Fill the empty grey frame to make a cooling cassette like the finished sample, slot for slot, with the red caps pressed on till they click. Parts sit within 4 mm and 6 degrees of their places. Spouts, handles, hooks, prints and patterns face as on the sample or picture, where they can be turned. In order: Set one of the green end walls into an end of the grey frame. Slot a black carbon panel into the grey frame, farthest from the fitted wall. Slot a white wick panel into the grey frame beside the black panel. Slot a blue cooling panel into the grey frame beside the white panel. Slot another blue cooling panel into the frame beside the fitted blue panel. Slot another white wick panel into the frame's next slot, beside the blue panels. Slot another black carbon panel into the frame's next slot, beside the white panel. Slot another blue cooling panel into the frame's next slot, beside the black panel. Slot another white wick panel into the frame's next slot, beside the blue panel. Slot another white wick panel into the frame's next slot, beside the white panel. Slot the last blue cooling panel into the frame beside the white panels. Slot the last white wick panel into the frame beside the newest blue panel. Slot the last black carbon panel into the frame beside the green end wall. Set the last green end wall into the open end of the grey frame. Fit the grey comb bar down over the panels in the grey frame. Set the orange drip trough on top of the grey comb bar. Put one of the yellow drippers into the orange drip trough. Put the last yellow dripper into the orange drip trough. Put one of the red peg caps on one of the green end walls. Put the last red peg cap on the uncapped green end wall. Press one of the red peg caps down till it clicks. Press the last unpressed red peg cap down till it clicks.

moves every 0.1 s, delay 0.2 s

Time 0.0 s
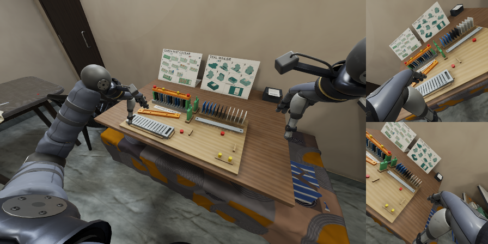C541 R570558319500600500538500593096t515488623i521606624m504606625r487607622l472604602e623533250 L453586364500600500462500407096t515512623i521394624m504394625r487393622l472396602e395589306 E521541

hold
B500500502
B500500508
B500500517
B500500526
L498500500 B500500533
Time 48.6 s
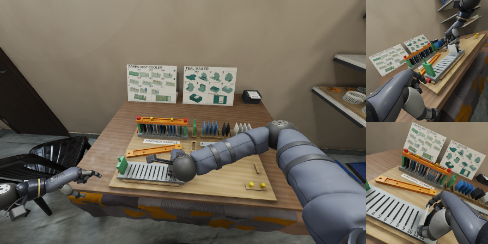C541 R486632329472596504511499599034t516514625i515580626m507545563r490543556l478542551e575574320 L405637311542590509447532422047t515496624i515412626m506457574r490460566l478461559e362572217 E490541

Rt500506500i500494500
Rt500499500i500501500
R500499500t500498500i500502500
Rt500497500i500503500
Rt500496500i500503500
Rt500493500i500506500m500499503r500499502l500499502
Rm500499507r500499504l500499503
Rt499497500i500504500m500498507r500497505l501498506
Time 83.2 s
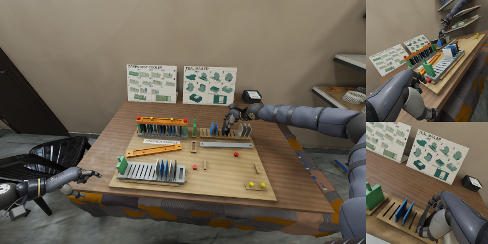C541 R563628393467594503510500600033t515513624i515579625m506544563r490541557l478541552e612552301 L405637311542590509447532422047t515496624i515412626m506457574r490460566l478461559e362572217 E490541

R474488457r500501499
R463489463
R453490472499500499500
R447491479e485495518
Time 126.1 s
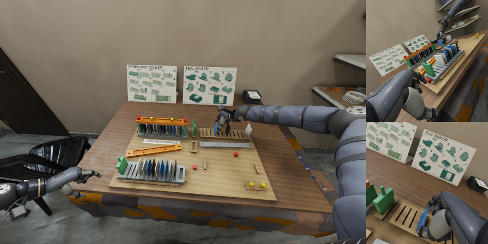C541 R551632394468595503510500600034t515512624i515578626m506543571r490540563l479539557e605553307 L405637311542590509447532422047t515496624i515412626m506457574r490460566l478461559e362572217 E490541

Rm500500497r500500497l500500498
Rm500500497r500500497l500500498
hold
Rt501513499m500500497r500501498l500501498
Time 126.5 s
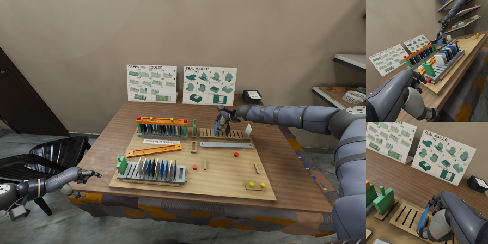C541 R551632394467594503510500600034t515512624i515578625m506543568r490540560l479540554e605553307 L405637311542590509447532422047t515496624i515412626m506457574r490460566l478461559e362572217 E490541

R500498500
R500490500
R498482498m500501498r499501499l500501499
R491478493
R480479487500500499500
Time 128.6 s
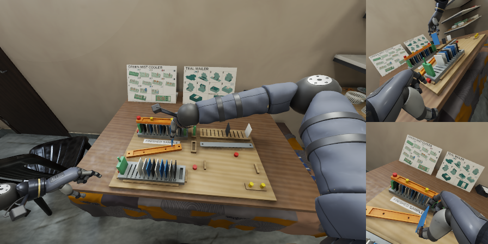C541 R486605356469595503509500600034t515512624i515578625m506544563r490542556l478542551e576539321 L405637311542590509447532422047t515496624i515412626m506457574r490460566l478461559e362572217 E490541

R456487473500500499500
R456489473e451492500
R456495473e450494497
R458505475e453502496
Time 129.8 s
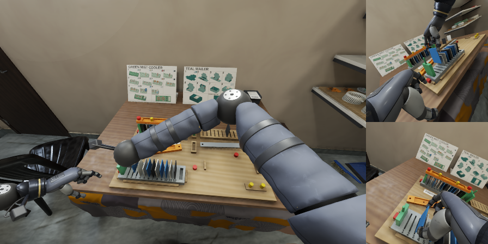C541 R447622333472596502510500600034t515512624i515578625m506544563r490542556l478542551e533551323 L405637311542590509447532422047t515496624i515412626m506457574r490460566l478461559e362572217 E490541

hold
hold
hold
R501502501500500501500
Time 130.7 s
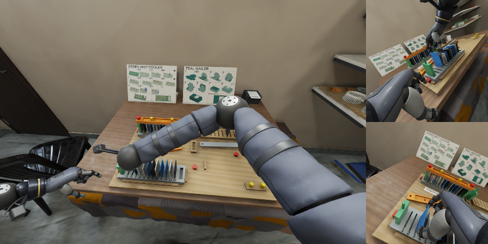C541 R447626333471596503510500600034t515512624i515578625m506544563r490542556l478542551e533554323 L405637311542590509447532422047t515496624i515412626m506457574r490460566l478461559e362572217 E490541

R500505500
R501505500
R501506500
R500506500
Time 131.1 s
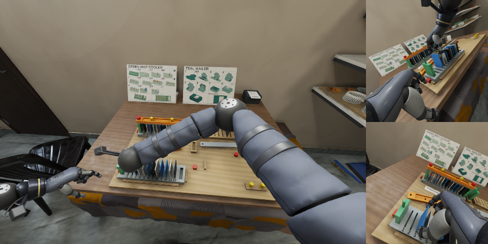C541 R447628333471596503510500600034t515512624i515578625m506544563r490542556l478542551e533556323 L405637311542590509447532422047t515496624i515412626m506457574r490460566l478461559e362572217 E490541

R500506499
R500506499e502508500
R500504500e503509500
Re501504500
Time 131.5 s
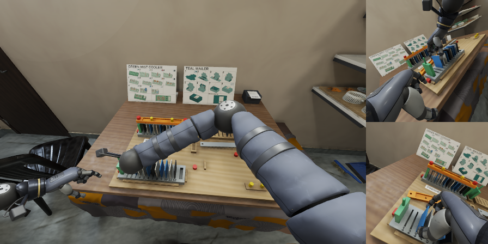C541 R447631333471596503510500600034t515512624i515578625m506544563r490542556l478542551e533558323 L405637311542590509447532422047t515496624i515412626m506457574r490460566l478461559e362572217 E490541

hold
hold
Rt501511499i501489499m500501500
Rt500505500i500495500
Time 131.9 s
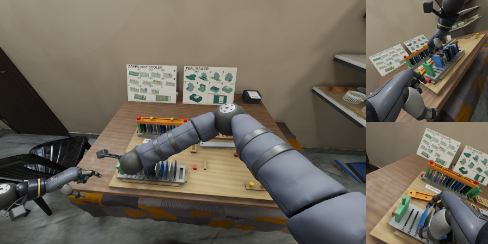C541 R447632333471596503510500600034t515512624i515578625m506544563r490542556l478542551e533560323 L405637311542590509447532422047t515496624i515412626m506457574r490460566l478461559e362572217 E490541

R500499500t500499500i500501500m500499500
Rt500498500i500502500m500499500
Rt500497500i500503500
Rt500496500i500503500
Rt500493500i500508500m500500504r500498502l500499501
Rt500496500m500500506r500498506l500499503
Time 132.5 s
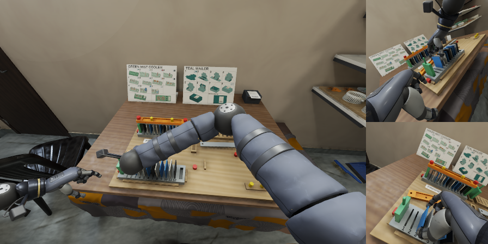C541 R447631333471596503510500600038t515509624i515580626m506544563r490542556l478542551e533560323 L405637311542590509447532422047t515496624i515412626m506457574r490460566l478461559e362572217 E490541

Rm500500507l500499503
Rm500500506l501498506
Rt500501500m500500505r500500502l500499503
R501494500r500500502l500500503
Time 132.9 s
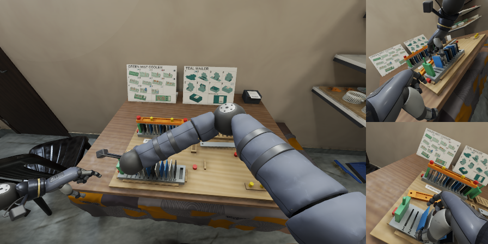C541 R447631333471596503510500600047t515504624i515588626m506544568r490540561l478541554e533560323 L405637311542590509447532422047t515496624i515412626m506457574r490460566l478461559e362572217 E490541

R501485500m500500502r500500502l500500502
R507476502r500500502
R517471506r500500502
R531478512r500500502l501500501e534482508
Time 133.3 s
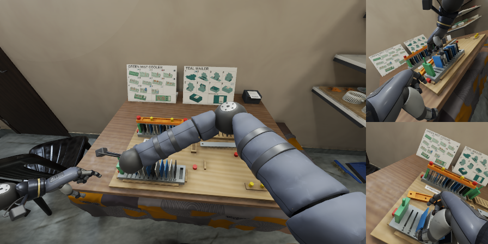C541 R447630333471596503510500600046t515505624i515588626m506544573r490540563l478540557e534558323 L405637311542590509447532422047t515496624i515412626m506457574r490460566l478461559e362572217 E490541

R544491517500500501500e545487506
R550500520e552491504
R551501520e552496500
R551502519e554495497
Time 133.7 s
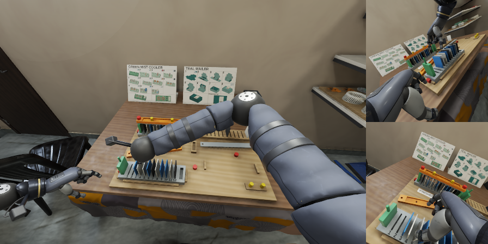C541 R459621338471596503510500600046t515505624i515588626m506544574r490540566l479539559e547552326 L405637311542590509447532422047t515496624i515412626m506457574r490460566l478461559e362572218 E490541

R551502519e554496493
R550501520e551495490
R551503519500500500500e550498486
R551501520500500501500e550497482
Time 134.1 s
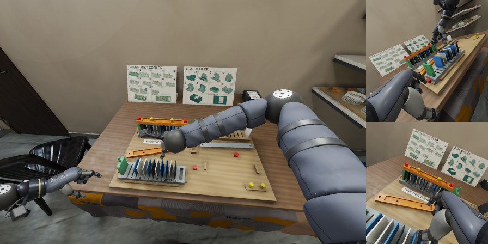C541 R481621346470595503509500600046t515505624i515588626m506544574r490540566l479539560e570550324 L405637311542590509447532422047t515496624i515412626m506457574r490460566l478461559e362573217 E490541

R551502520e546497480
R550500520
R550501519
R551503519e537501475
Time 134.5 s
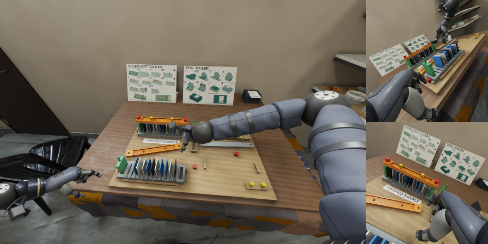C541 R503621354469595503509500600046t515505624i515588626m506544574r490540566l479539560e591548316 L405636311542590509447532422047t515496624i515412626m506457574r490460566l478461559e362572217 E490541

R551502520500500501500e534498474
R551501520e530498474
R551501520e525498476
R550502519e521499478
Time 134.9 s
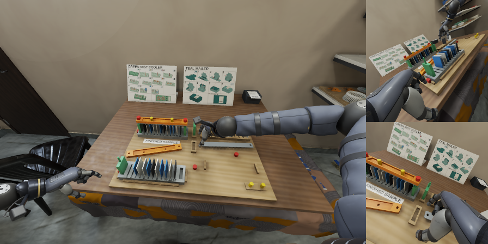C541 R525622362469595502509500600046t515505624i515588626m506544574r490540566l479539560e607548305 L405637311542590509447532422047t515496624i515412626m506457574r490460566l478461559e362572217 E490541

R550501519e519499479
R551502520
R551502520501501501500
R551502519
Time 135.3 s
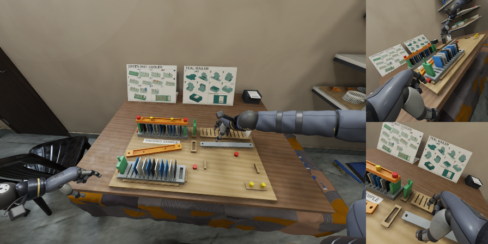C541 R544622369468595502509501600046t515505624i515588626m506544574r490540566l479539560e617547295 L405636311542590509447532422047t515496624i515412626m506457574r490460566l478461559e362572217 E490541

R551501519500500500500
R550501520
R550501520
R550502520
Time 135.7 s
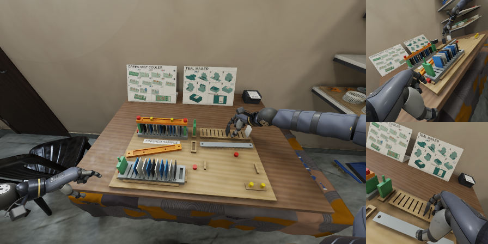C541 R568624378467594503510500600046t515505624i515588626m506544574r490540566l479539560e622548289 L405637311542590509447532422047t515496624i515412626m506457574r490460566l478461559e362572218 E490541

R550502519500500501500
R543506516
R532511512
R517516507
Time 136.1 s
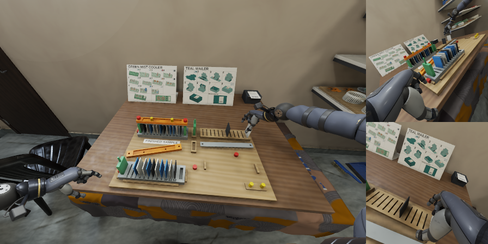C541 R590624386467594503510501600046t515505624i515588626m506544574r490540566l479539560e622551288 L405637311542590509447532422047t515496624i515412626m506457574r490460566l478461559e362572217 E490541

R506518503
R500514500
hold
R500500500501500500500
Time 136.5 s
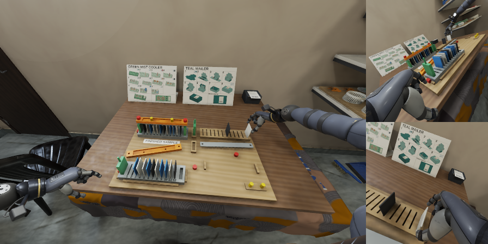C541 R599631390466594503510501600046t515505624i515588626m506544574r490540566l479539560e621556290 L405637311542590509447532422047t515496624i515412626m506457574r490460566l478461559e362572217 E490541

hold
hold
R499501499t500501500i500499500
Rt500510500i500491500
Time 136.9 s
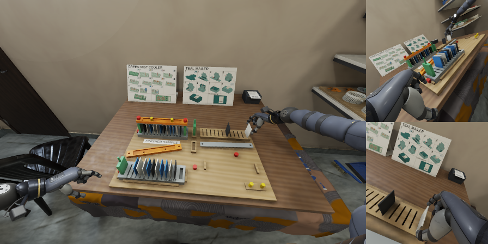C541 R599632390466594504510500600046t515505624i515588626m506544574r490540566l479539560e621557290 L405637311542590509447532422047t515496624i515412626m506457574r490460566l478461559e362572218 E490541

R499500500t500511500i500489500
Rt500506500i500494500
Rt501503500i501497500r500500499
Rt501507499i501493499m500500497r500500497l500500498
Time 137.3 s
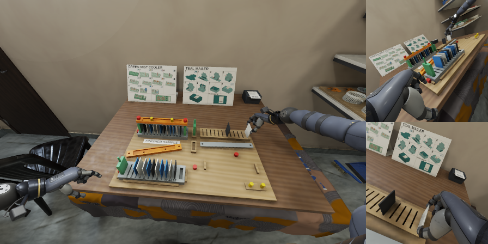C541 R599632390466594504510500600035t515512625i515581626m506544574r490540566l479539560e621557290 L405637311542590509447532422047t515496624i515412626m506457574r490460566l478461559e362572218 E490541

Rt501510499i501490499
Rm500500497r500500497l501500497
R500499500t500513499i501488499m500500497r500500497
R500491499m500500497r500500497l501501498
R500483497m500500497r500500497l500500498
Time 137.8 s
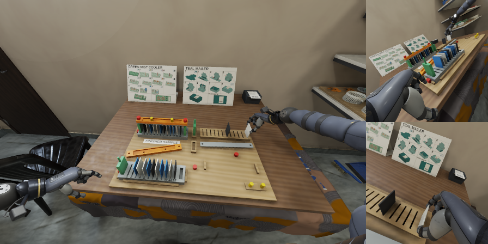C541 R599632390466594504510500600034t515513624i515580625m506544571r490540563l479539557e621557290 L405637311542590509447532422047t515496624i515412626m506457574r490460566l478461559e362572217 E490541

R498479488m500500497r500500497l500500498
R494480476
R488484464m500500497r500501497l500501498
R479487458
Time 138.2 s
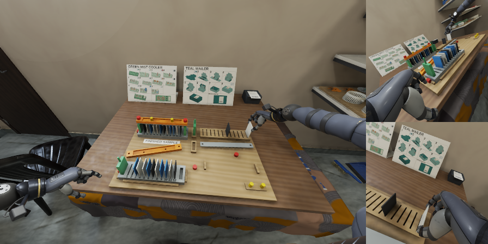C541 R599628389466594504510500600033t515514624i515580626m506544568r490540560l479540555e623554287 L405637311542590509447532422047t515496624i515412626m506457574r490460566l478461559e362572217 E490541

R466489463
R455490473m500501498r499501499l500501498e504496489
R449491481e498494501
R447491485
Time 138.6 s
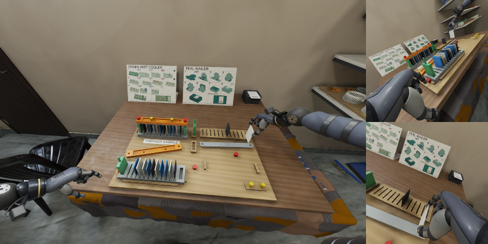C541 R592621374466594504510499599033t515514624i515580626m506544564r490541557l479541553e630552274 L405637311542590509447532422047t515496624i515412626m506457574r490460566l478461559e362572218 E490541

R448491486t501512499r500502499
R448490486499500500500
R448490486
R447491486e485492526
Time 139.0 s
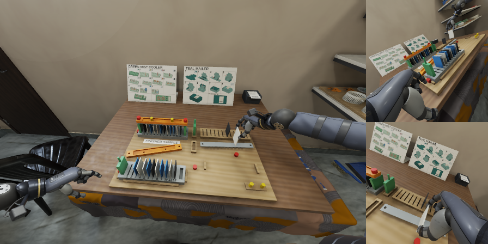C541 R570617366467594504510499600034t515514624i515580626m506545563r490542557l478541551e629550276 L405637311542590509447532422047t515496624i515412626m506457574r490460566l478461559e362572217 E490541

R447491486e483491528
R448490486500500500500e479492530
R448491485e475493532
R448490486e469491534
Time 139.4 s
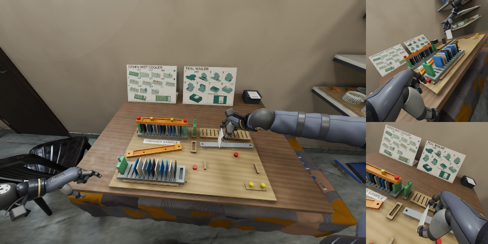C541 R545613359467594503510500600034t515514625i515580626m506545563r490543556l478541551e623548287 L405637311542590509447532422047t515496624i515412626m506457574r490460566l478461559e362572217 E490541

R448490486e466490534
R448490486e463491533
R448490486e458493532
R448491485e454493530
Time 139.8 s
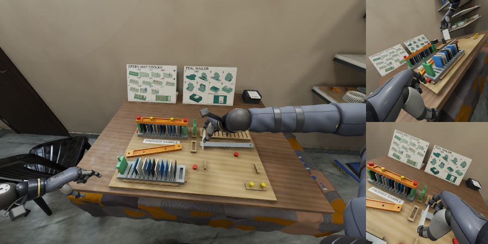C541 R522608353467594503510500600034t515514625i515580626m506545563r490543556l478541551e610543302 L405637311542590509447532422047t515496624i515412626m506457574r490460566l478461559e362572217 E490541

R448491486e452492527
R448490486e448493524
R448490486e448493520
R448490486e446493516
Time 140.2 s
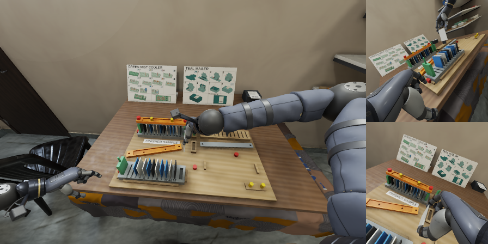C541 R503605348467594503510500600034t515514625i515580626m506545563r490543556l478541551e592540315 L405637311542590509447532422047t515496624i515412626m506457574r490460566l478461559e362572217 E490541

R448490486e446494512
R448490485500500499500e445496509
R448491485e445496505
R448492486e446497501
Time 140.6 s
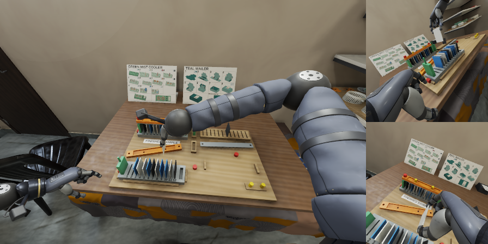C541 R480601343467594503510500600034t515514625i515580626m506545563r490543556l478541551e569537322 L405637311542590509447532422047t515496624i515412626m506457574r490460566l478461559e362572217 E490541

R449497486e449500498
R451505486e449505495
R461522489e457514495
R472538493e470532498
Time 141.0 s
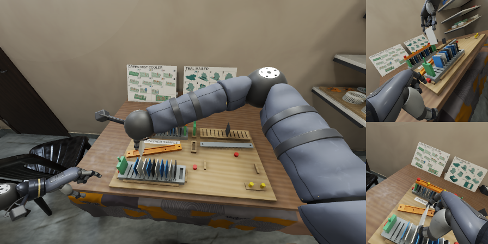C541 R458597337468595503510500600034t515514625i515580626m506545563r490543556l478541551e546536324 L405637311542590509447532422047t515496624i515412626m506457574r490460566l478461559e362572217 E490541

R486549497t502512499e486553502
R497550499e497562501
R501541500e504552499
R501528500e502537497
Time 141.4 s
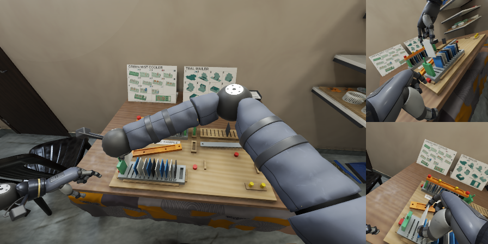C541 R442608333468595503510500600034t515514625i515580626m506545563r490543556l478541551e532549323 L405637311542590509447532422047t515496624i515412626m506457574r490460566l478461559e362572218 E490541

R500513500e502518498
Re500507499
hold
hold
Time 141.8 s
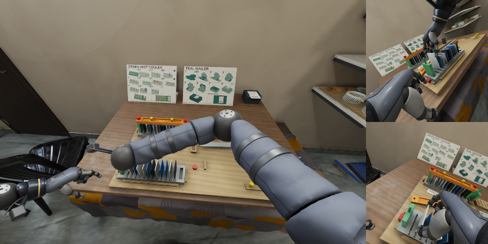C541 R442624333468595503510500600034t516514625i515580626m506545563r490543556l478541551e533566322 L405637311542590509447532422047t515496624i515412626m506457574r490460566l478461559e362572217 E490541

hold
R501500500
R501502499500499500500
R501504499501499499500
R501505499
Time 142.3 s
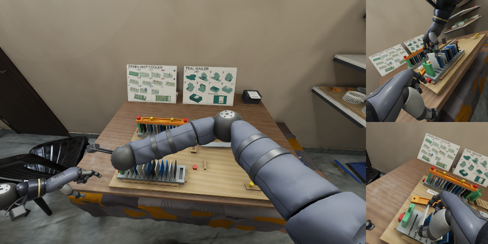C541 R442624333468595503510500600034t516514625i515580626m506545563r490543556l478541551e533566322 L405637311542590509447532422047t515496624i515412626m506457574r490460566l478461559e362572217 E490541

R501506500
R500506500
R500506500
R500505500
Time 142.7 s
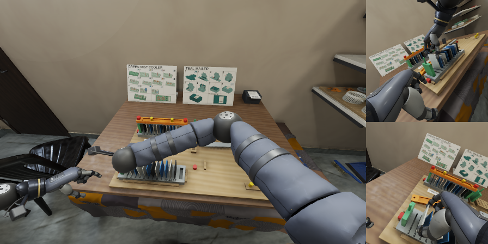C541 R442626333469595504509499600034t516514625i515580626m506545563r490543556l478541551e533567322 L405637311542590509447532422047t515496624i515412626m506457574r490460566l478461559e362572217 E490541

R500505500
R500505500t500512498
R500506500
R500506500
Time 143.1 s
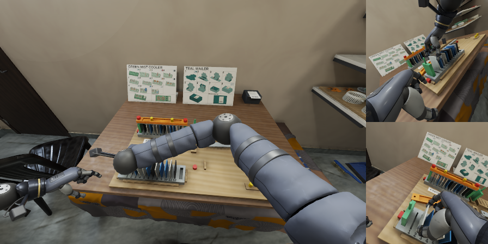C541 R442629333469595504509499600034t516514625i515580626m506545563r490543556l478541551e533568322 L405637311542590509447532422047t515496624i515412626m506457574r490460566l478461559e362572217 E490541

R500506499e503507499
R501504499e502507499
hold
R500500500
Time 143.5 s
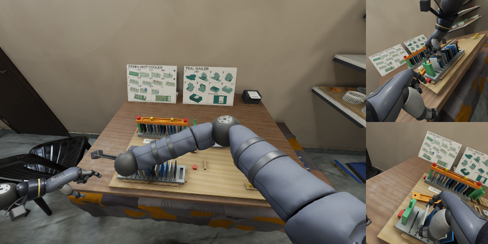C541 R442631333469595504509499600033t516514624i515580626m506545563r490543556l478541551e533571321 L405637311542590509447532422047t515496624i515412626m506457574r490460566l478461559e362572217 E490541

hold
Rt500511499
Rt500505500i500494500
R500499500t500499500i500501500
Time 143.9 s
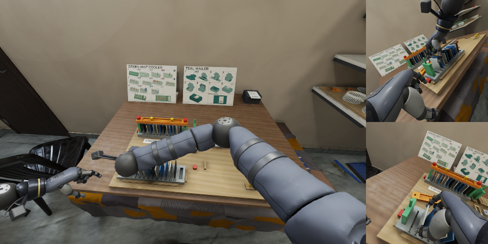C541 R442632333469595504509499600033t516514624i515580626m506545563r490543556l478541551e533571321 L405637311542590509447532422047t515496624i515412626m506457574r490460566l478461559e362572217 E490541

Rt500499500i500502500
Rt500498500i500503500
Rt500496500i500503500
Rt500492500i500507500m500499503r500498502l500499501
Rt500494500i500505500m500499506r500499504l500499503
Rr500497504l501498506
Rm500500506r500499506
